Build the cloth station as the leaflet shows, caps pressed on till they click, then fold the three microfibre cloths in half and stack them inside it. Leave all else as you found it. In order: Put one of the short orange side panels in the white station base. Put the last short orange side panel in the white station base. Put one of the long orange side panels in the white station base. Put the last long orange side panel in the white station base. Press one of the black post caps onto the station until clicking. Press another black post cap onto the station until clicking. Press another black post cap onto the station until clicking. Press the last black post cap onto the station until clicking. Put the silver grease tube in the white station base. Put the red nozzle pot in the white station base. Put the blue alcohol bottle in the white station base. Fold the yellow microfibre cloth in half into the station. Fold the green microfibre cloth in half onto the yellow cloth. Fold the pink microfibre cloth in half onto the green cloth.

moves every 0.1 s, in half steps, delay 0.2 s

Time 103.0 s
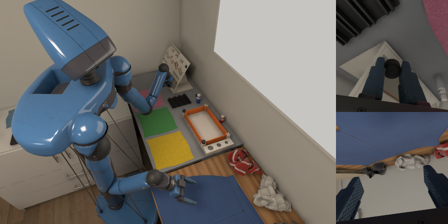C544 R522755364581558493508500600094e407764380 L495762591516593533411499545025e450755518

L572500441496524503500
L576502443493524505500
L577504445493522505500
L579506445495522505500
L579504445495522505500
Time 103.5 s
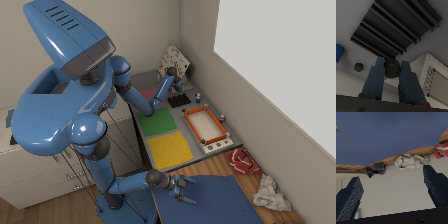C544 R522755364581558493508500600094e407764380 L516762572521595524427499568025e458754513

L577504445493522505500
L577502445493522505500
L577500447493522505500
L575504449493520509500
L575508451490520513500
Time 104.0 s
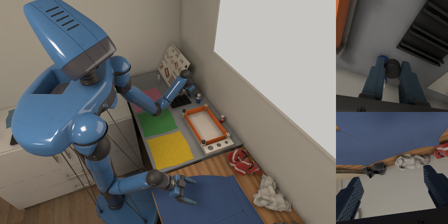C544 R522755364581558493508500600094e407764380 L536763558520597516441499581025e469750512

L574510457490518519500
L569512462489516523500
L556512471490514519500
L539510481492510513500
L519504492
